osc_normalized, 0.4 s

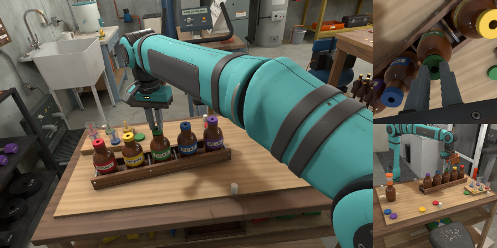R 505 409 175, 1 0 -100, 9 100 0, 14. Camera -32 201 553, 81 18 -56, 15 -98 -8

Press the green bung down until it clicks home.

[0.003, -0.002, -0.073, 0.000, 0.000, 0.000, 0.74]
